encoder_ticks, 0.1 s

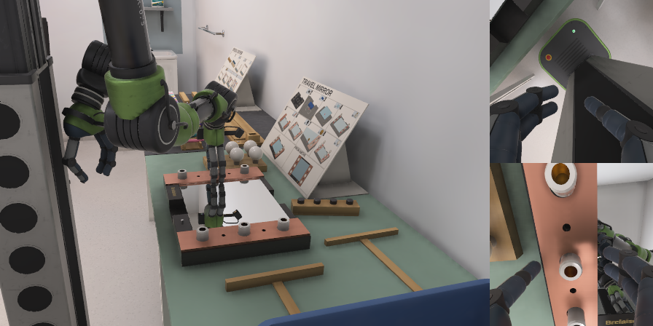R joints -55 3 88 25 -59 138, 311 179 50, 1 -1 -100, 0 -100 1, 78, tips 0 -47 145, 12 47 146, -12 49 147. L joints -99 -32 134 24 -72 139, 7 2 151, 4 0 -100, -75 -66 -3, 33, tips 0 25 145, 12 -24 147, -12 -24 146. Torso joints 717. Base. Camera 90 -870 505, 27 89 -37, 96 -28 3
1419,2084,3046,2329,1379,3622,78,0,-47,145,12,47,146,-12,49,147,916,1684,3574,2316,1231,3626,33,0,25,145,12,-24,147,-12,-24,146,717,0,0,2048

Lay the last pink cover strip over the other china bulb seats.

1419,2084,3047,2330,1379,3622,75,0,-45,145,12,44,146,-12,44,146,916,1684,3574,2316,1231,3626,32,0,25,145,12,-25,147,-12,-24,146,717,0,0,2048
